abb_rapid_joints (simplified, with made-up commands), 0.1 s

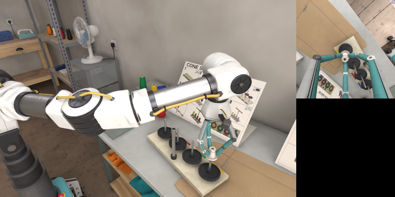R joints 101 70 -79 37 -104 101 37, 520 -736 144, 0 -3 -100, -32 95 -3, 18, tips 0 -17 199, 12 7 199, -14 7 199. Torso joints 287. Base. Camera 73 -961 630, 55 67 -50, 75 -66 -6
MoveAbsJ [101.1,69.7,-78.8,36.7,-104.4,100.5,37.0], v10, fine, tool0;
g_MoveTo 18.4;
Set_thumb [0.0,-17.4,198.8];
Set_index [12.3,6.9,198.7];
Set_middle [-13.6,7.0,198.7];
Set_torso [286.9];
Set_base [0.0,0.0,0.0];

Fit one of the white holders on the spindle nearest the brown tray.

MoveAbsJ [100.5,69.9,-78.7,37.0,-104.0,100.1,37.1], v40, fine, tool0;
g_MoveTo 3.8;
Set_thumb [0.0,-3.4,194.5];
Set_index [-3.7,-5.6,191.0];
Set_middle [1.6,-3.7,192.6];
Set_base [0.1,0.0,0.0];
